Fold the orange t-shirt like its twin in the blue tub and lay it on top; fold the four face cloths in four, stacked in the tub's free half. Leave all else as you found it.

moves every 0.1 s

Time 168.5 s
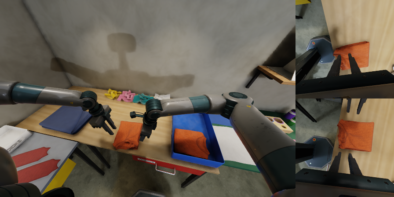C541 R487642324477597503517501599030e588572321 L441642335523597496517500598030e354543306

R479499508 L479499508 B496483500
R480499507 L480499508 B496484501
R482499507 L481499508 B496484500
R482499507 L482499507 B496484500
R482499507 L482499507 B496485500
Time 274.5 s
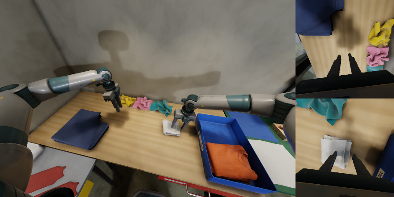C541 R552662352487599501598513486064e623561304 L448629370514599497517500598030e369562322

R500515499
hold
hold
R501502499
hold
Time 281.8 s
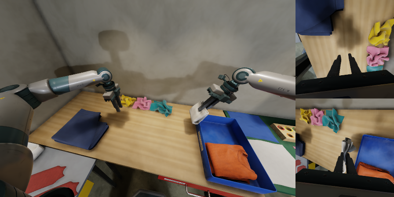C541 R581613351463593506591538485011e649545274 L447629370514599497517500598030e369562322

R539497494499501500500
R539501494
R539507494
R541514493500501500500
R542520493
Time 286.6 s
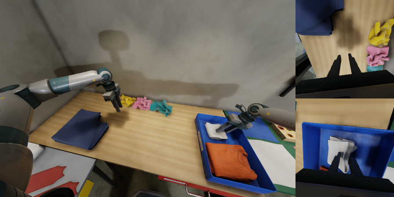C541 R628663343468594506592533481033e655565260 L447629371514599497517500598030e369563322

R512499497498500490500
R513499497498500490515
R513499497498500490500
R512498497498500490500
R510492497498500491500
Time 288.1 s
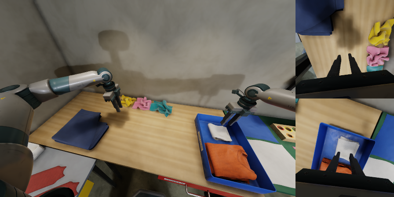C541 R625636344496600501600504497040e654550264 L447629371514599497517500598030e369563322

R476471505499488496500
R485483502499491497500
hold
hold
hold
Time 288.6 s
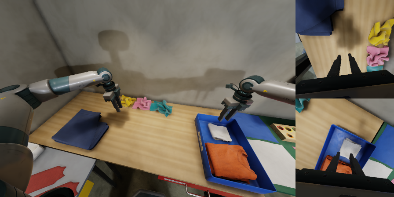C541 R619629345500600499600500509040e652546268 L447629370514599497517500598030e369563322

hold
R495499501501494501500 L503500500
R490500503502487502500 L506501502500500499500
R481502507503482503500e495500509 L513504506
R472504511503480503500 L520506510
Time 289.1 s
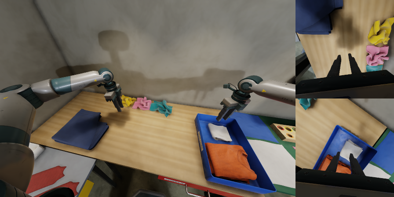C541 R616629347498600501598502522040e652546269 L450630372514599497517500598030e370563323

R462506515503480503500 L527508514
R455507518503480503500 L533509517500500499503e532505523
R447508521503480503500 L538511520e537505525
R442509522503480503500 L543512522
R437509524503479503500 L546512524
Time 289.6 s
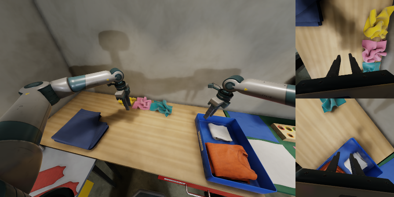C541 R597632355493600504588504548040e645547279 L464634379515599497517501598033e382565331

R434510525503479504497 L548513525
R432510526503479504500e463509545 L549514525
R432510526503480504500 L550514525501500499500
R433510526503480503500 L549514524
R435510525503480503500 L547513524
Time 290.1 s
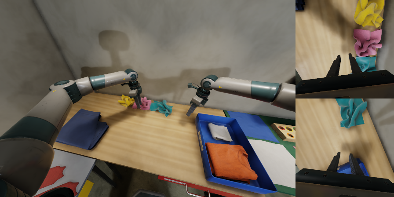C541 R570636365488599504570506571037e632550296 L484639389516599496517501598033e402568340

R439509523504480503500 L545512522501500499500
R444508521504480504500 L541511520501500499503
R452507517504480504500 L536510517
R459505515503480504500 L530508515
R469504510503480503500 L522506511501500499500
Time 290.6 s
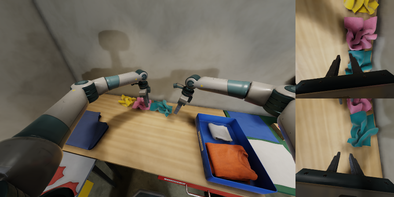C541 R550639374482598504548505588037e618555307 L499644397517599496518501598036e420571345

R477502507503481503500 L515503508
R486500504503486502500 L508501504
hold
hold
hold
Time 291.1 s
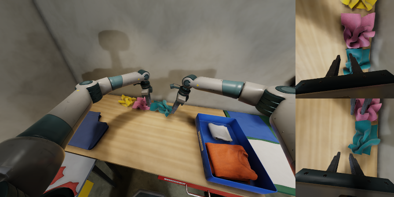C541 R545640375479598504534504594037e614557310 L502645398517598497518500598036e425572345

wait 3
R501500498
L499499499
hold
R500499499
hold
hold
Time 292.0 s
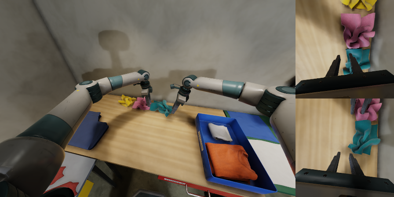C541 R546640375479598504534504594037e615558309 L502645399517598497518500598036e425572345

R500501502501493501500 L500501499500500501500
R500503505503487501500e495505503 L501503500500500502500
R500508510504482501500e492508504 L503508501501500503500
R500511515505481501500e489512505 L505512503501500504500
R500516517505481502500e487516506 L506516504501500504500
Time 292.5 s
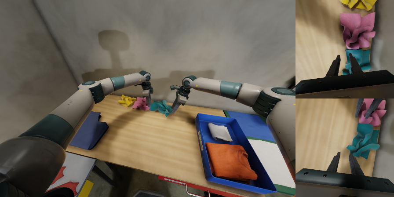C541 R546643379477597504516500599037e613560310 L503648399514599497518500598036e428573345

R500519518505480502500 L507519504501500504500
R501522516506480502500 L505522503501500504500
R499523514506481501500 L505523502501500504500
R498529510505485501500 L503528501501500504500
R497534506504489500500 L503532500501500503500
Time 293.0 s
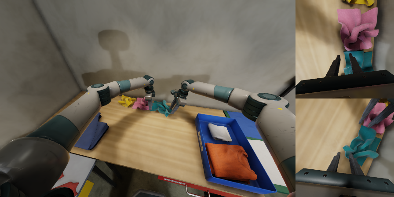C541 R546653385474597504491494599037e608567312 L505658401509600498518500598036e436576345

R498536503502492500500 L501533500501500503500
R498532501502494500500 L501529500501500503500
R499522500502496500500 L499520499
hold
hold
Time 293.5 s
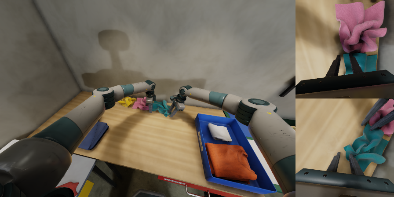C541 R545664386474596504484491598037e605575313 L505667401506600499518500598036e441581344

hold
L499503499500500500497
hold
L499502498
hold
hold
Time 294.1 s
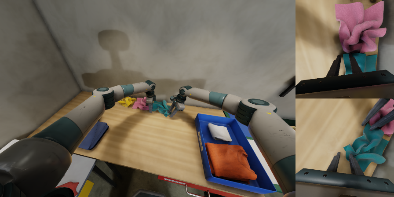C541 R545664386474596504484491598037e605575313 L505667402506600500518499598033e441581344

R499499500500500500463 L499502497499500500467
hold
hold
hold
hold
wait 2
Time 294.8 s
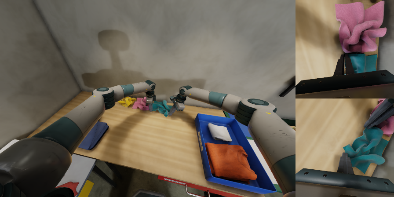C541 R545664386474596504484491598000e605575313 L505667402506600500518499598006e441581344

R500493498498507499510 L499500499502500501513
R499488498496514499520 L499497500504500502531
R499481498495520499500 L500492501507500503500
R498478498494522499507 L500490501507500503500
R498478497494522499500 L500492501506500502500
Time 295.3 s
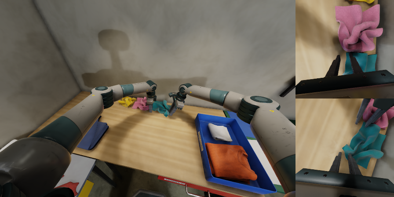C541 R545659386476597504504497600027e606571313 L505665402503600506518493598037e439580344

R497480497494521499506 L500497501
R496483498495521499500 L499503502
R496486498495520499507 L500506502
R496489499495520499500 L500507502
R497491499495519499500 L500506501
